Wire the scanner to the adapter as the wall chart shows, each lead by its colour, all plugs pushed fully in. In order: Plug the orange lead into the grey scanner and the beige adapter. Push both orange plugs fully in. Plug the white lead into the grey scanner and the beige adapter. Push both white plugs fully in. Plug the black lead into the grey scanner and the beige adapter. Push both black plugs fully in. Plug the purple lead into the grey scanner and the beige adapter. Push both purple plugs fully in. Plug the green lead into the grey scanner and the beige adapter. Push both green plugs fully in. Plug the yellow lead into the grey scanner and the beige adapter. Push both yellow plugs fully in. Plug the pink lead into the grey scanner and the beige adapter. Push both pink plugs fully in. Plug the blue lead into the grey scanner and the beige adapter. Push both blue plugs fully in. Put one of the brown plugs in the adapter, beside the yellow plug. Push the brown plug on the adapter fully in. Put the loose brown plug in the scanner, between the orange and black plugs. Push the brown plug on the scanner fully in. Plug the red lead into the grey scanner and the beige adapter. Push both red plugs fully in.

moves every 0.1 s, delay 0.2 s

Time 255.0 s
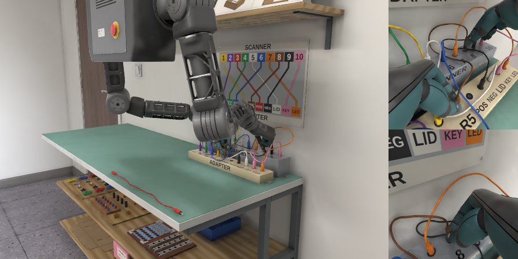C512 R572586583509582557598503480000t515538624i516557626m507545563r490543556e514543473 L533596593508581443403493477000t515463625i516443627m507455563r490457556e419541599

R500496500t501517494i503483493
R499491500t501515495i503485494
R500488500t501512496i502488496
R500489500t501508498i501493498
R500493500t501506498i501494498m500499501r500500501
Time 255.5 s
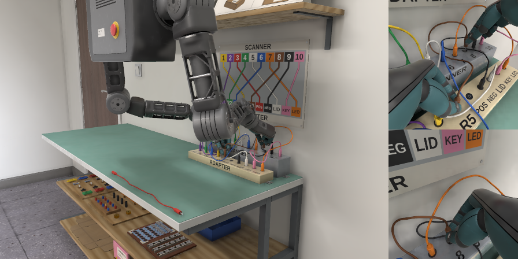C512 R572584583509582557598503480000t515537624i516557626m507545563r490543556e514543473 L533596593508581443403493477000t515463625i516443627m507455563r490457556e419541599

Rm500499502r500499502
Rm500499503r500499503
hold
Ri500494498
Rm500500501 L500500499t501486495i502515494m500500502r500501502
